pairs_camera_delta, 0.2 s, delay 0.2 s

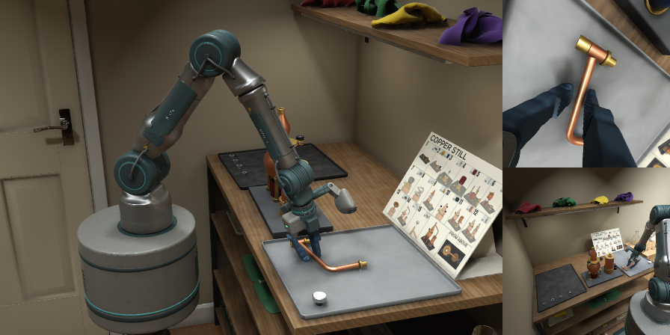R 177 236 1625, 25 85 47, 87 -41 28, 23. Base. Camera 825, -2 -93 -36

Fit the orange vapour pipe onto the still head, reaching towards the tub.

position x=+0 y=+3 z=+1 rotation rx=+0.5 ry=+0.0 rz=-0.1 grip=-16 | base forward=+0 left=+0 turn_left=+0.0
